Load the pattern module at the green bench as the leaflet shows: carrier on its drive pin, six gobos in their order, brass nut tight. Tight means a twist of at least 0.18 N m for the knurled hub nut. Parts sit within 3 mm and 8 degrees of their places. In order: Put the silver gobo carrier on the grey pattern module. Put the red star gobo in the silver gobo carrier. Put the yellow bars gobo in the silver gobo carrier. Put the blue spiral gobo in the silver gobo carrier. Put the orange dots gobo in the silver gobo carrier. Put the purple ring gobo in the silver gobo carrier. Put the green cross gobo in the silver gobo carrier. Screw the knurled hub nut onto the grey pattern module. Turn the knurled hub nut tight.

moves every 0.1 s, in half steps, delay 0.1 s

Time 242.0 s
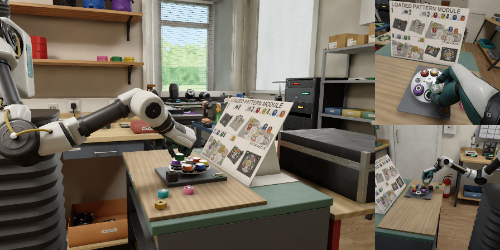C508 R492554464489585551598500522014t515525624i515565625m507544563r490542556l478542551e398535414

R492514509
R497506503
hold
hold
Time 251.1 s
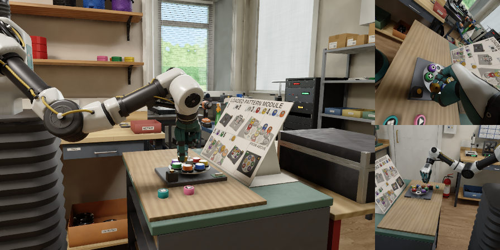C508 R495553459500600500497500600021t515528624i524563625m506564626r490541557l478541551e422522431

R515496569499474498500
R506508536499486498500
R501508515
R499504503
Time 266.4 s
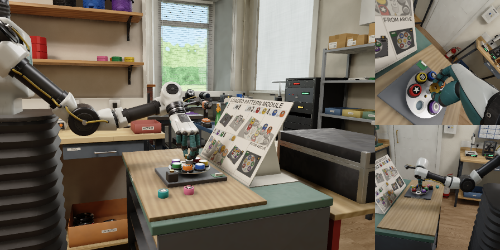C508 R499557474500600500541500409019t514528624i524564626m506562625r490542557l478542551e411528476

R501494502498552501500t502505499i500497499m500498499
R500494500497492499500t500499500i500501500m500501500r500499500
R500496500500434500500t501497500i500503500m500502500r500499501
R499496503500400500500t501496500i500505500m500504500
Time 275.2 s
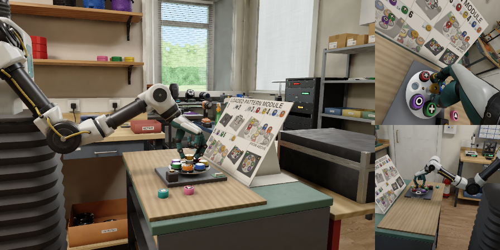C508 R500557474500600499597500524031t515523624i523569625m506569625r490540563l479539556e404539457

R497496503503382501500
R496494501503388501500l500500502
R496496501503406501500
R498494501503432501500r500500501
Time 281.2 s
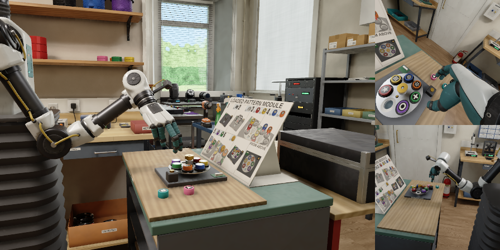C508 R483545454522596515557500418069t515505624i524589626m506589625r490540566l479539560e393544458

R478490480
R491494492501500497500
hold
R499498503
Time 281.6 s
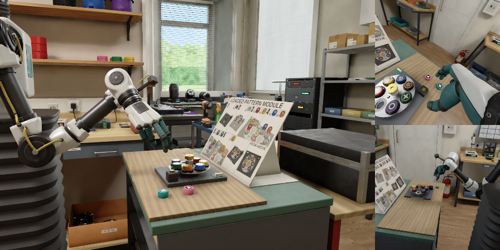C508 R478543449528594519557500418070t515505624i524589626m506589625r490540566l479539560e388547449

hold
hold
hold
hold
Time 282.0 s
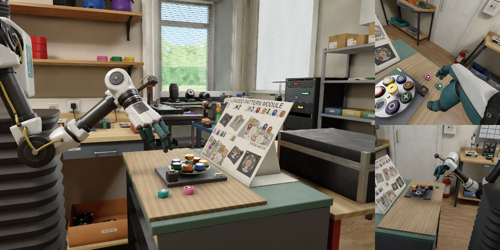C508 R478543449528594519557500418070t515505624i524589626m506589625r490540566l479539560e388547449

hold
hold
hold
hold
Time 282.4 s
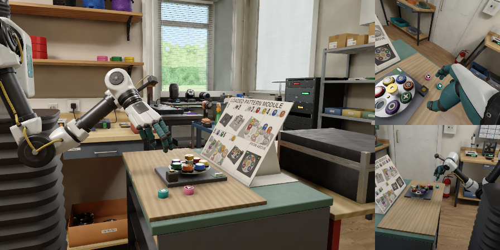C508 R478543449528594519557500418070t515505624i524589626m506589625r490540566l479539560e388547449

done
